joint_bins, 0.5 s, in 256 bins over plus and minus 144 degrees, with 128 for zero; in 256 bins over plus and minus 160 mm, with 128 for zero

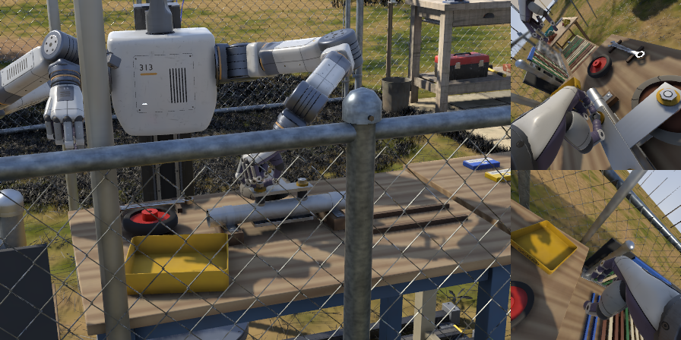R joints 81 44 -57 102 -121 95 -132, 604 -208 222, 0 0 -100, 100 -1 0, 48, tips 15 15 124, 24 78 125, 6 79 125, -10 40 66, -21 39 60. L joints 105 40 -114 77 139 -63 -71, 592 175 102, 0 1 -100, 3 100 1, 4, tips 18 -33 106, 18 -60 107, 7 -44 65, -10 -40 58, -21 -40 53. Torso joints 595. Base. Camera 2090 -86 651, -94 16 -31, 17 98 -2

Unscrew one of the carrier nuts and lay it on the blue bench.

128 128 128 128 128 128 128 129 128 128 128 128 128 128 128 128 128 128 128 128 128 128 128 146 126 105 145 112 157 179 0 128 128 128 128 128 128 128 127 126 128 126 126 128 127 127 128 128 128 128
